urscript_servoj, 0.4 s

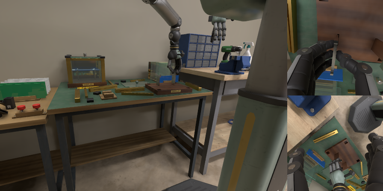R joints 140 58 -131 134 -76 20 12, 389 -298 1123, -1 -1 -100, -83 55 1, 126, tips 0 -75 145, 23 74 147, 0 74 147, -23 74 147. L joints 86 -6 -110 67 -66 6 72, 526 -102 905, -1 -9 -100, 5 99 -9, 0, tips 0 8 144, 23 -8 146, 0 -9 146, -23 -8 146. Torso joints 826. Base. Camera -308 513 1027, 87 -40 -29, -41 -91 3
servoj([2.4474, 1.0149, -2.2884, 2.3376, -1.3348, 0.3527, 0.2173]) # right
rq_move(0) # right
set_thumb([0.000, -0.075, 0.145]) # right
set_index([0.023, 0.074, 0.147]) # right
set_middle([0.000, 0.074, 0.147]) # right
set_ring([-0.023, 0.074, 0.147]) # right
servoj([1.5055, -0.1062, -1.9212, 1.1733, -1.1436, 0.1013, 1.2589]) # left
rq_move(255) # left
set_thumb([0.000, 0.008, 0.144]) # left
set_index([0.023, -0.008, 0.146]) # left
set_middle([0.000, -0.009, 0.146]) # left
set_ring([-0.023, -0.008, 0.146]) # left
set_torso([0.826])
set_base([0.000, 0.000, 0.0000])

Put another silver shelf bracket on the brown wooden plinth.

servoj([2.4485, 1.0148, -2.2879, 2.3381, -1.3353, 0.3535, 0.2178]) # right
servoj([1.4880, -0.1187, -1.9287, 1.1367, -1.1466, 0.1061, 1.2640]) # left
set_thumb([0.000, -0.018, 0.128]) # left
set_index([0.023, 0.007, 0.138]) # left
set_middle([0.000, 0.009, 0.138]) # left
set_ring([-0.023, 0.006, 0.139]) # left
set_base([0.000, 0.000, -0.0004])
